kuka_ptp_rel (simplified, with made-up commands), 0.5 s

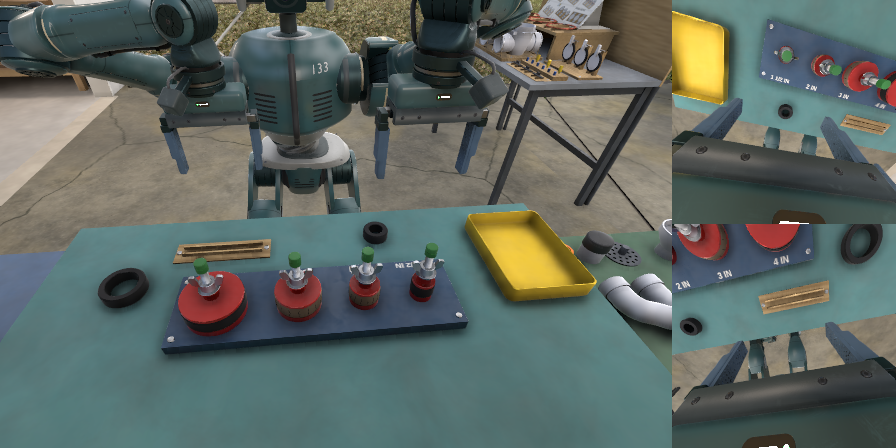R joints 123 36 -94 104 -61 98 -112, 397 -128 186, 0 0 -100, 0 -100 0, 110. L joints 131 27 -115 74 -55 97 -139, 504 172 224, 0 0 -100, 0 -100 0, 110. Torso joints 268. Base. Camera 907 -3 473, -76 10 -65, 12 99 1

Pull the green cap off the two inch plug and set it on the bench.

R: PTP_REL {A1 0.02, A2 0.12, A3 0.02, A4 0.11, A5 0.01, A6 -0.01, A7 0.00}
L: PTP_REL {A1 0.05, A2 -0.04, A3 0.02, A4 0.05, A5 0.02, A6 0.01, A7 0.08}
SET_base({forward 68.4, left 17.5, turn_left -1.11})
